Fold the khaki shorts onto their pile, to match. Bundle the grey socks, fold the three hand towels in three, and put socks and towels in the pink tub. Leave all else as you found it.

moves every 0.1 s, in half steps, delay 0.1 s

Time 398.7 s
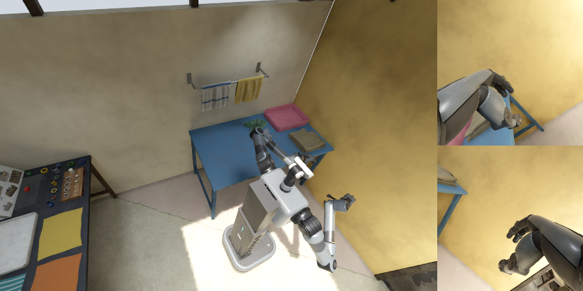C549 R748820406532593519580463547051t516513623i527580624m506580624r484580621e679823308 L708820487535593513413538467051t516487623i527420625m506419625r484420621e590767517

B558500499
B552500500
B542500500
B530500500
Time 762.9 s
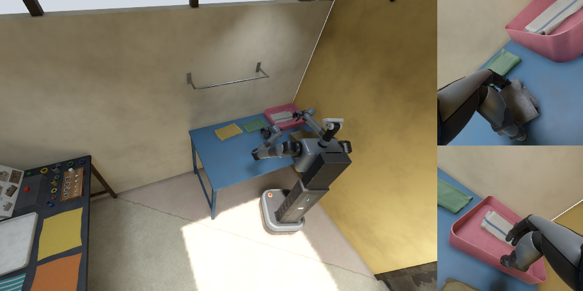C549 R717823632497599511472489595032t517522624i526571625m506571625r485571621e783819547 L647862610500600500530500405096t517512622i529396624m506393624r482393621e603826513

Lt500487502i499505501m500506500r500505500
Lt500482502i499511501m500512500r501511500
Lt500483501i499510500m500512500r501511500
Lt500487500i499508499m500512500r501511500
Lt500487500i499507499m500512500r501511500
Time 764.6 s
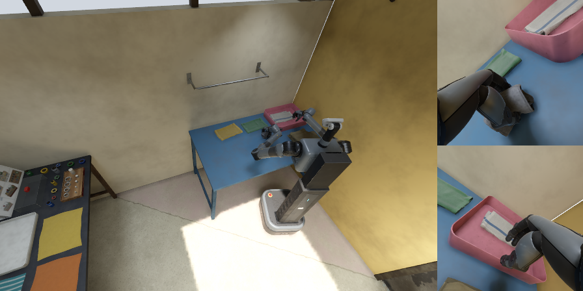C549 R717823632497599511472489595032t517522624i526571625m506571625r485571621e783819547 L647862610500600500530500405035t517480623i526429624m506427624r485431621e603826513

Li500503500m500503500r500503500
Lt500497500r500503500
Lt500498500r500503500
Lm500502500r500503500
Lt500499500r500503500
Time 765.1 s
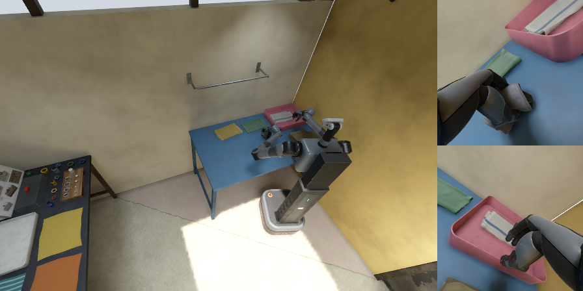C549 R717823632497599511472489595032t517522624i526571625m506571625r485571621e783819547 L647862610500600500530500405029t517477623i525431625m506430624r486434621e603826513

hold
Lt500499500r500502500
hold
Lt500499500
hold
hold
hold
Li500501500
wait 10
L500490500
L500476500
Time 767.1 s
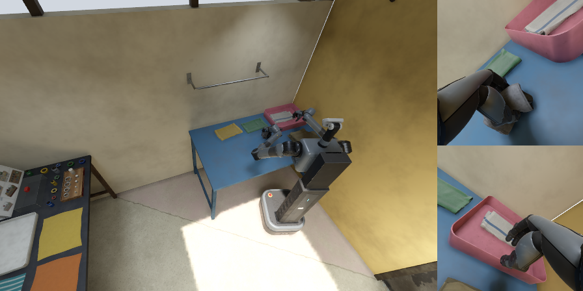C549 R717823632497599511472489595032t517522624i526571625m506571625r485571621e783819547 L647862610500600500530500405031t517478624i525431625m506430624r486436621e603826513

L502460499r500502500
L501450497
L501448497
L502450496
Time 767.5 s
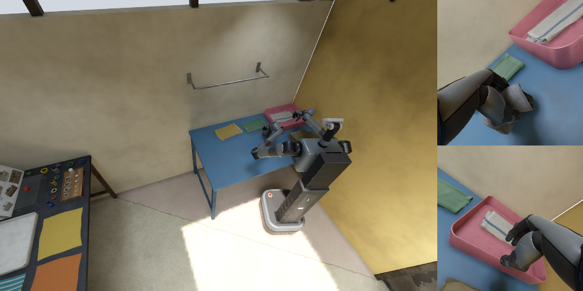C549 R717823632497599511472489595032t517522624i526571625m506571625r485571621e783819547 L648853610500600500530500405031t517479624i525432625m506431624r486437622e602824514

L504450495500508500500
L507452493498516501500
L511454488500522500500
L515456483500524500500e481480500
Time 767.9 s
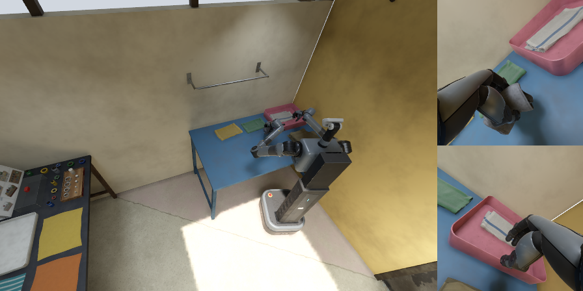C549 R717823632497599511472489595032t517522624i526571625m506571625r485571621e783819547 L649843609500600500522500403030t517479624i525432625m506431624r486437622e601822516

L517456479500524500500
L521456477500524500500
L526460474500524500500
L526462471500522500500
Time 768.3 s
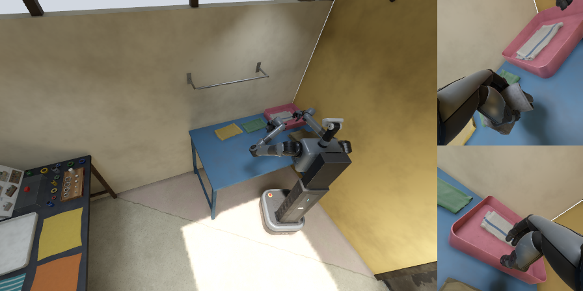C549 R717823632497599511472489595032t517522624i526571625m506571625r485571621e783819547 L653833604500600500504500400030t517479624i525432625m506431624r486437622e597818516

L522470476500518500500
L517478482500514500500
L510488489
hold
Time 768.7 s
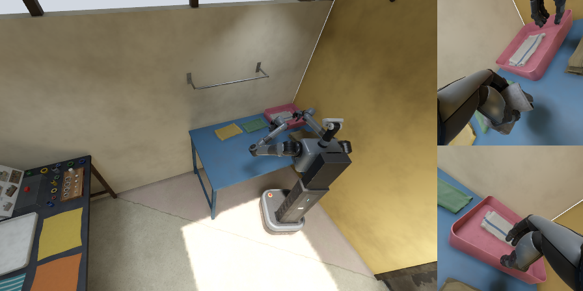C549 R717823632497599511472489595032t517522624i526571625m506571625r485571621e783819547 L658827599500600501491501400030t517479624i525432625m506431624r486437622e596816516

hold
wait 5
B501500501
B503500501
B504500502
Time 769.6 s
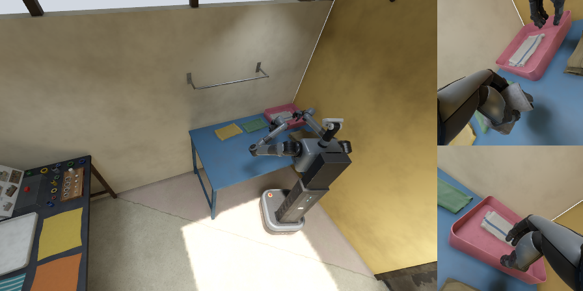C549 R716823632497599511472489595032t517522624i526571625m506571625r485571621e783819547 L658827599500600500492500400030t517479624i525432625m506431624r486437622e596816517

B505500503
B506500504
L500500500500502500500 B507500505
B507500505
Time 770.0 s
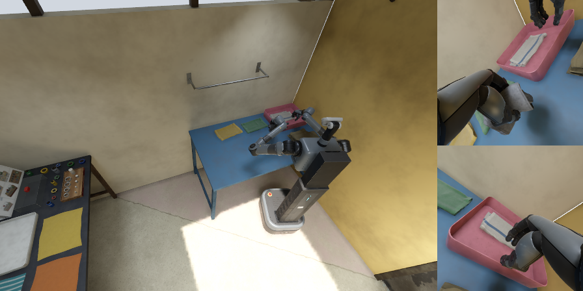C549 R715823635497599511471489595032t517522624i526571625m506571625r485571621e782819550 L656827601500600500492500400030t517479624i525432625m506431624r486437622e596816518

L500500500 B508500505
B509500505
B510500506
B510500506
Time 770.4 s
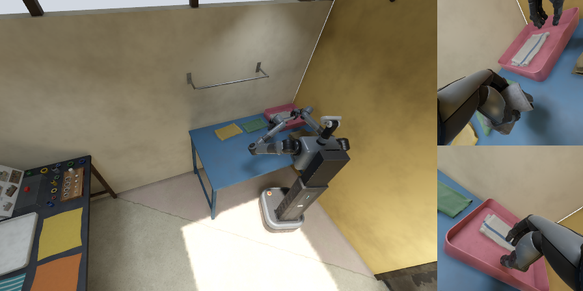C549 R712823639497599511469489595032t517522624i526571625m506571625r485571621e781819555 L654827604500600500493500400030t517479624i525432625m506431624r486437622e595816520

B510500506
B510500506
B510500506
B510500506
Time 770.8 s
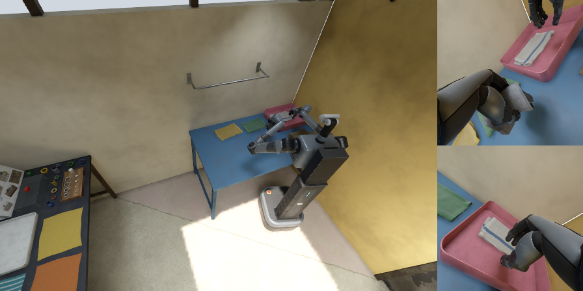C549 R709823643496599510468489594032t517522624i526571625m506571625r485571621e779819561 L652827608500600500495500400030t517479624i525432625m506431624r486437622e594816522

B511500506
B510500506
B510500506
B509500505
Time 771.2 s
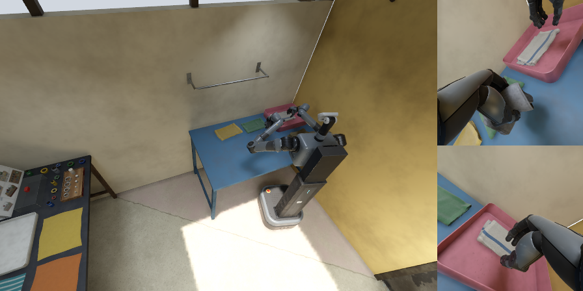C549 R706823648496599510466489593032t517522624i526571625m506571625r485571621e777819566 L649827612500600500497500400030t517479624i525432625m506431624r486437622e592816525

B508500505
B507500504
B507500504
B506500503
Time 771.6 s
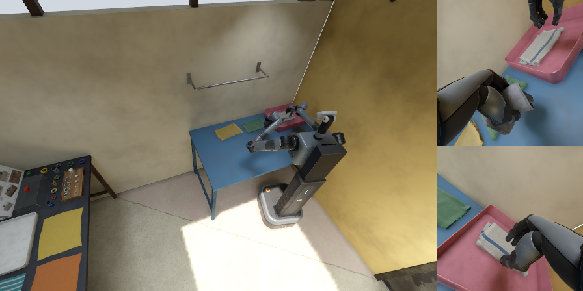C549 R703823651496599510465489593032t517522624i526571625m506571625r485571621e775819571 L647827614500600500498500400030t517479624i525432625m506431624r486437622e592816527

B504500503
B503500502
B503500501
hold
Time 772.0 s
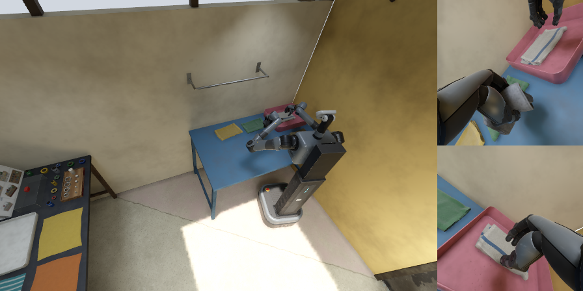C549 R701823653496599510464489593032t517522624i526571625m506571625r485571621e774819574 L645827615500600500499500400030t517479624i525432625m506431624r486437622e591816528

B504500502
B515500509
B530501518
B538501524
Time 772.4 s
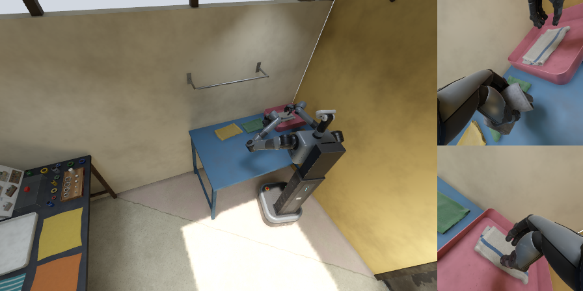C549 R699822656496599511462488592032t517522624i526571625m506571625r485571621e773819577 L643826618500600501501501400030t517479624i525432625m506431624r486437622e590816530

B537501521
B525500513
hold
hold
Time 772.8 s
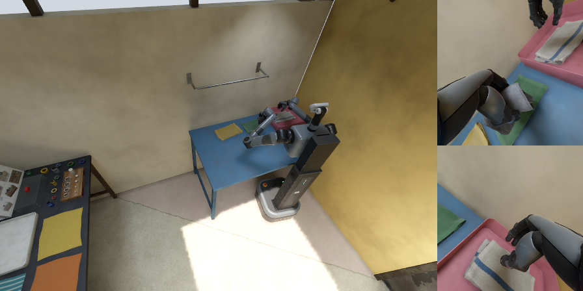C549 R686824673496600509457490590032t517522624i526571625m506571625r485571621e766819596 L633829631500600499506499400030t517479624i525432625m506431624r486437622e586816537

hold
hold
hold
hold
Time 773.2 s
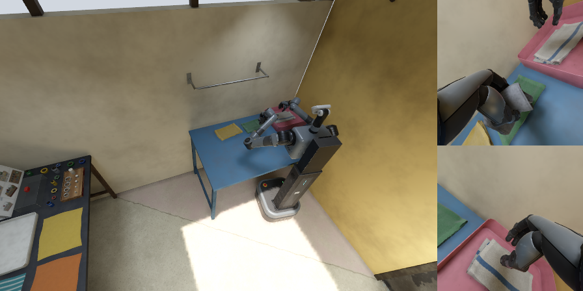C549 R688822669495599511457488590032t517522624i526571625m506571625r485571621e766819596 L634827627500600501506501400030t517479624i525432625m506431624r486437622e586816537

hold
hold
hold
hold
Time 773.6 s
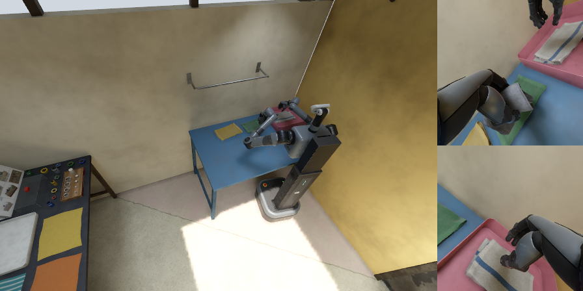C549 R687823670495599510457489590032t517522624i526571625m506571625r485571621e766819596 L634827628500600500506500400030t517479624i525432625m506431624r486437622e586816537

R514500510497504499500 L510502508500506500500
R534494516497508499500 L523500509500514500500
R552488521497512499500 L538498511500522500500
R564486525494516499500 L549500513500528500500
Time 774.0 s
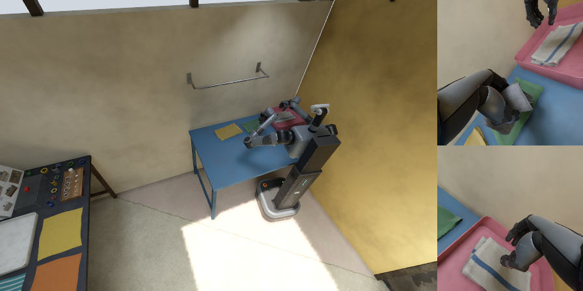C549 R692822672496600509461490592032t517522624i526571625m506571625r485571621e767818596 L637827630500600500499500400030t517479624i525432625m506431624r486437622e586816539

R566486528494518499500 L551500517500530500500
R563486528494518499500 L553500518500530500500
R561488527493518497500 L554500517500530500500
R557488525495518496500 L557500518500530500500
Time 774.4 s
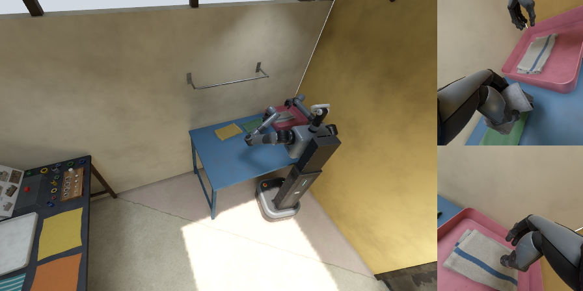C549 R706819678498600505474495596032t517522624i526571625m506571625r485571621e771816597 L649827633500600500476500403030t517479624i525432625m506431624r486437622e589816546

R554488520496518498500 L556498521500530500500
R550488518494516499500 L556498521502530499500
R545488518494514499500 L558500519502530499500
R543488518497512499500 L561500520500530500500
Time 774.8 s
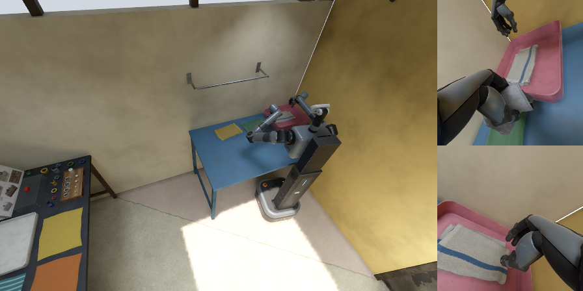C549 R718817683500600501486499599032t517522624i526571625m506571625r485571621e773813598 L662827638500600500454500411030t517478624i525432625m506431624r486437622e594815554

R540490514500510500500 L564500521500530500500
R542492513500508500500 L565502522499528498500
R542492513500506500500 L567504523502528499500
R539490513500504500500 L569504525502528499500
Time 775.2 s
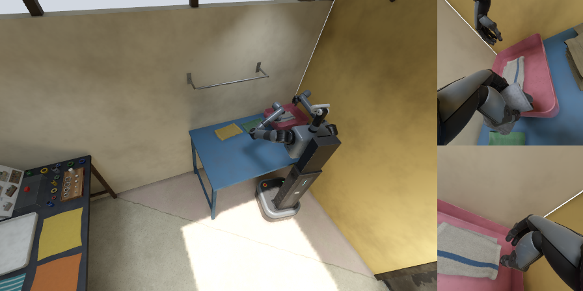C549 R727815686500600500493500600032t517522624i526571625m506571625r485571621e775811598 L676828643500600499436499423030t517478624i525432625m506431624r486437622e601813564

R535490513500506500500 L569506525502528499500m500501500
R531492511502506499500 L567508523500528500500
R524494508502506499500 L567508523500528500500
R518496505500506500500 L565508522502526499500i500501500
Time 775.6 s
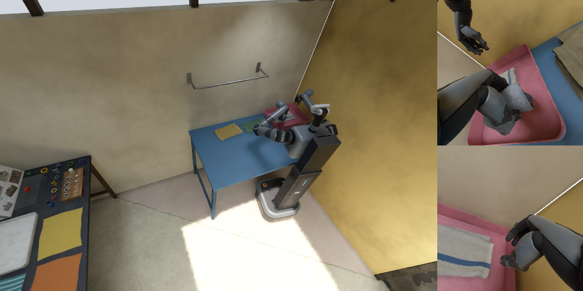C549 R735813689500600500498500600032t517522624i526571625m506571625r485571621e777810598 L691830648500600500421499439030t517478624i525432625m506431624r486437622e610810574

L561516520502524499500
R503498501 L556520521502522499500
L555530519500518500500
L553540518500516500500i500501500m500501500
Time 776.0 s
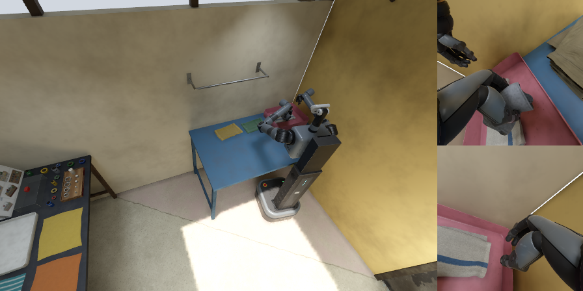C549 R736812690500600500500500600032t517522624i526571625m506571625r485571621e778809598 L704834653500600500411500455030t517478624i525432625m506431624r486437622e621807581

L540538514502512499500
L528526510502510499500
L512514504t500498500
L503504501r500501499
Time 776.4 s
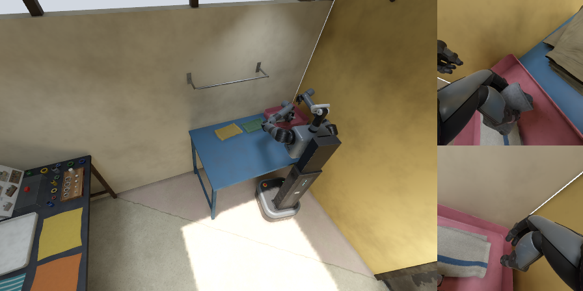C549 R736812690500600500500500600032t517522624i526571625m506571625r485571621e778809598 L713841656500600500407500463029t517478624i525433625m506432624r486437622e631806584

Li500501500
Lm500501500r500501500
Lt499498499r500501500
Li500502499r500502500
Lt499497500m500501500
hold
Li500501500
hold
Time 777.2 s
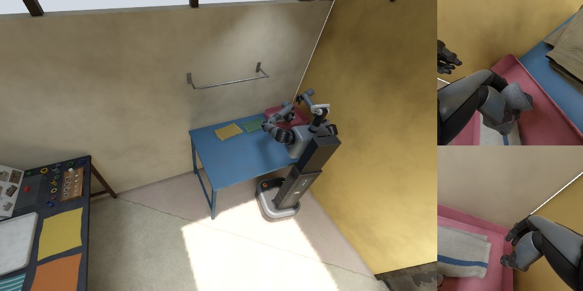C549 R736812690500600500500500600032t517522624i526571625m506571625r485571621e778809598 L712841656500600500407500463027t517477624i525434624m506433625r486439621e631806584

Lm500501500
hold
Lm500502500
Li500502500
hold
Lt500497499r500502500
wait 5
L502508499
L502516499
L502526499
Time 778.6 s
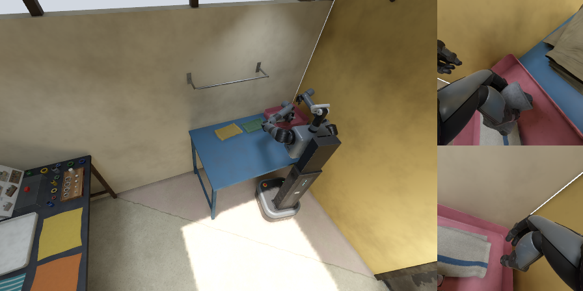C549 R736812690500600500500500600032t517522624i526571625m506571625r485571621e778809598 L713842656500600500407500463026t517477624i525434625m506434625r486440621e631806584

L503532501
L503536501
L502534499
L500536500
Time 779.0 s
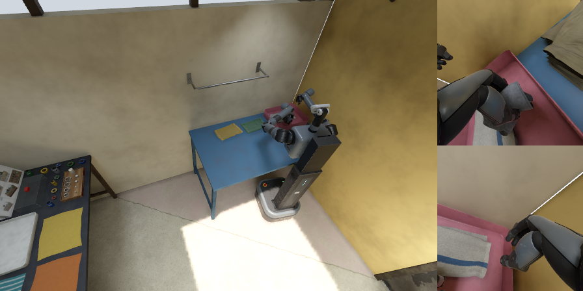C549 R736812690500600500500500600032t517522624i526571625m506571625r485571621e778809598 L713849656500600500407500463026t517477624i525434625m506434625r486440621e632809582

L500536500
L500536500
L502534499
L502526499
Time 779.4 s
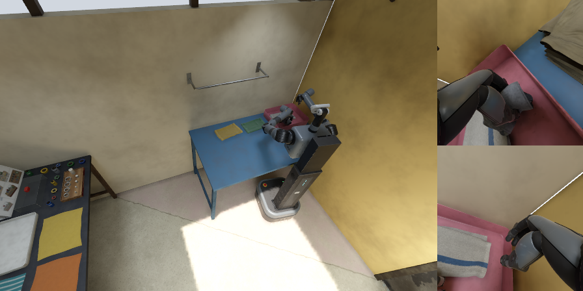C549 R736812690500600500500500600032t517522624i526571625m506571625r485571621e778809598 L713857656500600500407500463026t517477624i525434625m506434625r486440621e633811581

L502520499
hold
L500504500
hold
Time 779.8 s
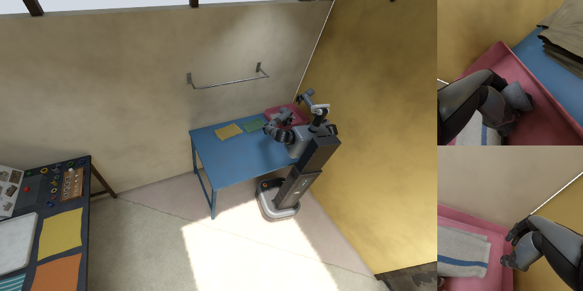C549 R736812690500600500500500600032t517522624i526571625m506571625r485571621e778809598 L713861656500600500407500463025t517476624i525434625m506434625r486440621e634813580

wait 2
Lt499503501i500495501m500495501r499494501
Lt499515501i502482501m500482501r499483502
Lt499523500i503473500m500475500r497472501
Lt500522499i502477499
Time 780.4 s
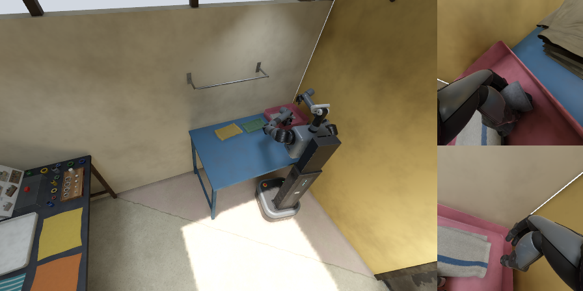C549 R736812690500600500500500600032t517522624i526571625m506571625r485571621e778809598 L713861656500600500407500463036t517481624i526428626m506428626r486433623e634813580

Lm500487499r499487499
Lt500505499r499490498
hold
hold
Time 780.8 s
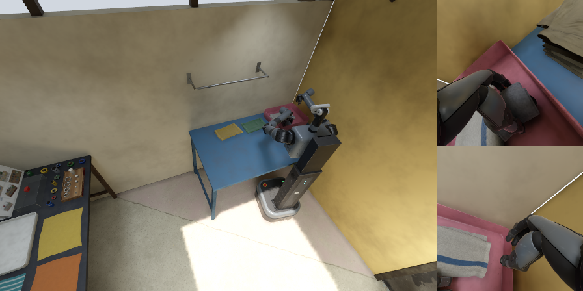C549 R736812690500600500500500600032t517522624i526571625m506571625r485571621e778809598 L713861656500600500407500463079t517502624i528406625m506406625r484410622e634813580

hold
hold
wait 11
L500488500
L499474498
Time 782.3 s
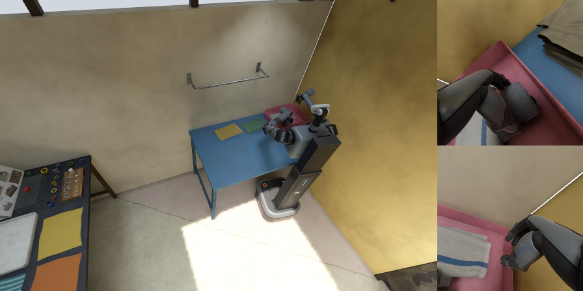C549 R736812690500600500500500600032t517522624i526571625m506571625r485571621e778809598 L713861656500600500407500463079t517501623i528405625m506405625r483405621e634813580

L497460499
L497452499
L497448499
L497448499500498500500
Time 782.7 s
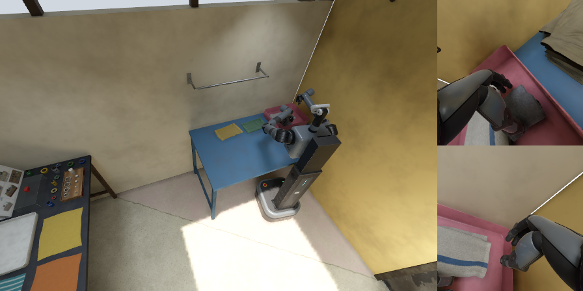C549 R736812690500600500500500600032t517522624i526571625m506571625r485571621e778809598 L713853656500600500407500463079t517501623i528405625m506405625r483405621e633811581

L492452498500494500500
L486454497500490500500
L480454494500488500500
L474456493500486500500
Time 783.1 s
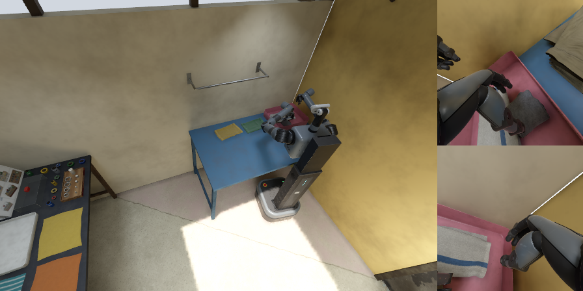C549 R736812690500600500500500600032t517522624i526571625m506571625r485571621e778809598 L711842656500600500409500459079t517501623i528405625m506405625r483405621e630808582

L468458492499488498500
L466460491499488498500
L470468491498490501500
L477476494498494501500e477490498
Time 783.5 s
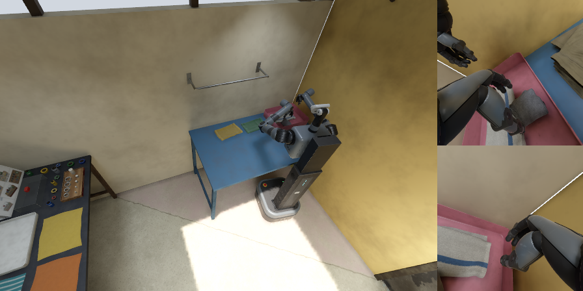C549 R736812690500600500500500600032t517522624i526571625m506571625r485571621e778809598 L705833654501600500413501450079t517501623i528405625m506405625r483405621e624808581

L488488496500496500500
R500500500
hold
hold
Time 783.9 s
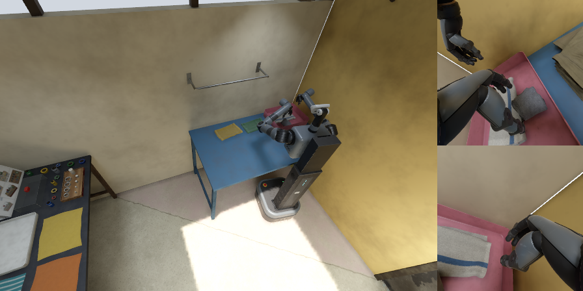C549 R736812690500600500500500600032t517522624i526571625m506571625r485571621e778809598 L701830653500600500415500447079t517501623i528405625m506405625r483405621e620807580

R488502493500498500500t500496500i500505500m500505500r500504500 L485496495500494500500t500493500i500505500m500505500r500505500
R474506486500496500500t500491500i501510500m500510500r499510500 L467494490500486500500t500488500i499511500m500511500r501511500
R459510477502492499500t500491500r499509500e498510494 L449494483502478499500t500487500i499511500m500512500r501512500
R448510472502490499500e497510495 L435494478502472499500t500498500i500499500m500500499r500506500
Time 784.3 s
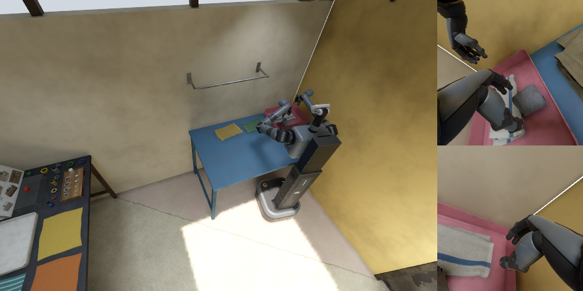C549 R733813688500600500497500600044t517517624i526577625m506577625r485577621e777810598 L697829652500600500419500441064t517493623i527413625m506412625r484412621e618808579

R444512469502490499500 L429492475502470499500t501488500i500505500m500502500r500505500
R444512469503490501500 L427494476500470500500t500499500i500502500m500503500r500502500
R442514469501488502500 L428496478500470500500t500497500r500503500
R440516470500488500500 L428498478502470499500t500498500i500502500m500501500
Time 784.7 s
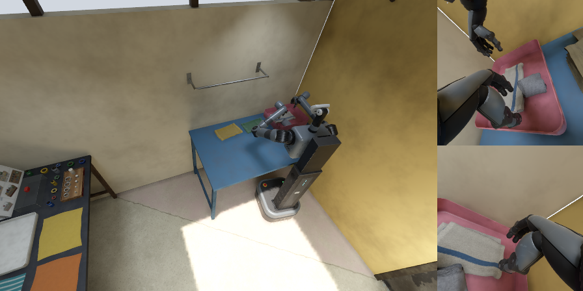C549 R720816681500600502489498599051t516513624i527581625m506581625r484581621e776813597 L681828647501600502435502424052t517486624i527417625m506417625r484418621e607812570

R439516468502488499500 L430498477502470499500t501483498i499509499m500503499
R439514468503488501500 L427500476500470500500t500501500i500502500m500502500
R436516468501488502500 L427500476500470500500
R435516466501490502500 L427502476500470500500i500497500
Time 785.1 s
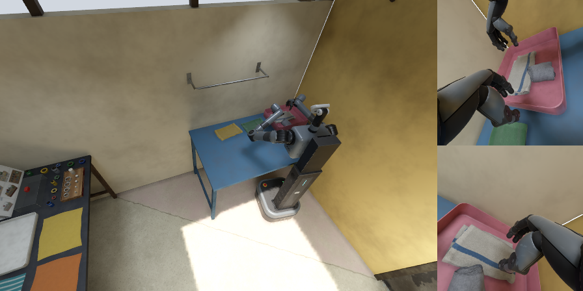C549 R707819674500600503480497598051t516513624i527581625m506581625r484581621e772816596 L665827641501600503454504411043t517480623i526422625m506419624r484419621e597815559

R432516465503490501500 L425504477502472499500
R429514465503490501500 L423504476502472499500
R426514463501488502500 L421506475503472501500
R424516464501488502500 L421510475501474502500
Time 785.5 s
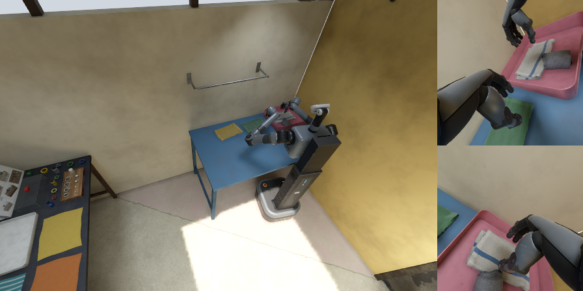C549 R692823666499600505473495596051t516513624i527581625m506581625r484581621e766819596 L649828636502600505475506403050t517487624i527420625m506420625r484419621e590816547

R424518464503490501500 L423512476500474500500
R427518464503490501500 L423512476502472499500
R428520466501488502500e471502502 L425514477503472501500
R429522468501488502500 L428516478501472502500
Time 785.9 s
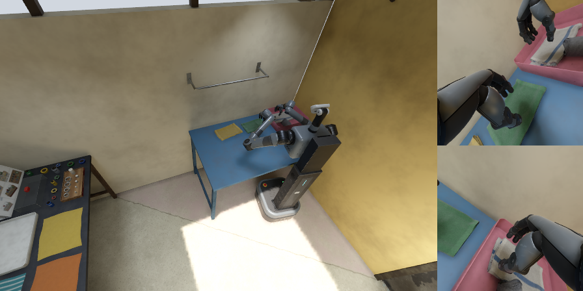C549 R675827658498600506465493593051t517513624i527581625m506581625r484581621e758821595 L631831631501600507496507400051t517487624i527420625m506420625r484419621e585817533

R433524470503488501500 L430518481501472502500
R437530472503490501500 L431520483503474501500
R441536479501490502500 L435526485503476501500
R446544483501492502500 L440534489501476502500
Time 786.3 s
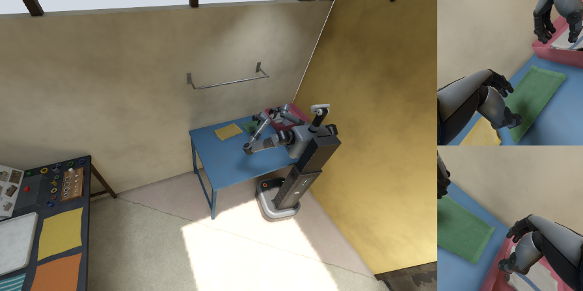C549 R660833652497600508457492590051t517513624i527581625m506581625r484581621e751822595 L616835626499600509516509402051t517487624i527420625m506420625r484419621e583817521

R450554485501492502500 L442546495501476502500
R455562489501492502500 L445554500503476501500
R464556492501494502500 L458550501500482500500
R475542495501496502500 L472536501500488500500
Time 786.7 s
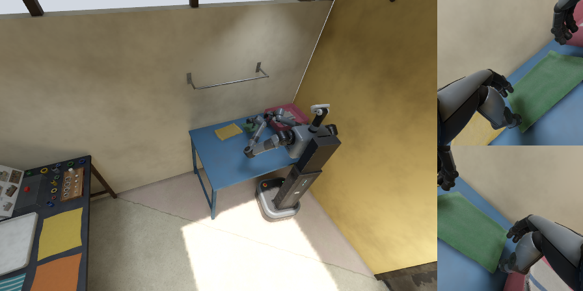C549 R649845649496600508451491587051t517513624i527581625m506581625r484581621e746824593 L604845625497599510533510406051t517487624i527420625m506420625r484419621e585820514

R489522498 L485518503
L497504502501498502500
L502500499
hold
